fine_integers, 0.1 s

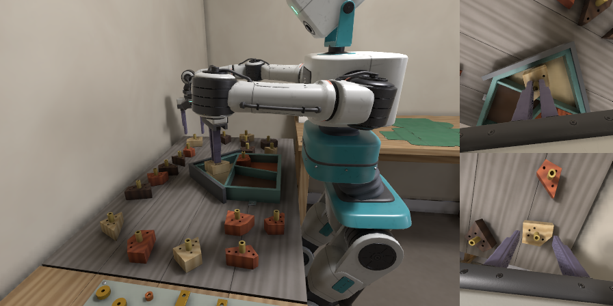R 621 -362 74, 0 0 -100, 99 13 0, 72. L 429 12 98, 0 0 -100, 52 -85 0, 13. Base. Camera 235 804 452, 17 -91 -38, -99 -16 -4
62145,-36170,7433,-20712,-23603,41,7175,42861,1163,9827,30203,8494,13,1283,0,0,0

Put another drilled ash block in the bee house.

62241,-36150,5633,-20690,-23638,27,3175,42862,1163,8928,30204,8501,5,71,0,3,3
